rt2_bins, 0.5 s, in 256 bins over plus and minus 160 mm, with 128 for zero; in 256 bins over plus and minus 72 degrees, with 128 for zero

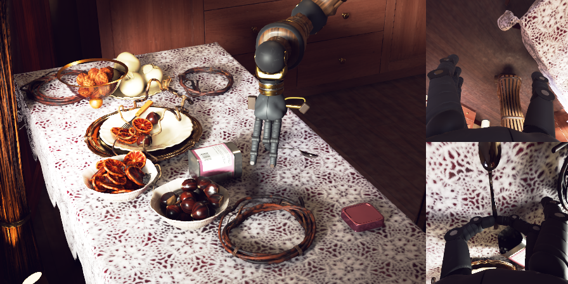R 466 -452 68, 9 6 -99, 99 11 10, 1, tips 0 -12 130, 23 82 143, 0 6 130, -23 91 139. L 699 237 194, 0 0 -100, 0 -100 0, 126, tips 0 76 145, 23 -74 147, 0 -74 147, -23 -74 147. Camera 1909 55 931, -79 -37 -48, -41 91 -2

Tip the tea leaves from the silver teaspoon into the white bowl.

0 114 150 89 134 131 141 255 128 128 128 128 128 128 128 128 128 128 128 128 128 128 128 128 128 128 0 128 128 128 128 128 128 128 128 128 128 128 128
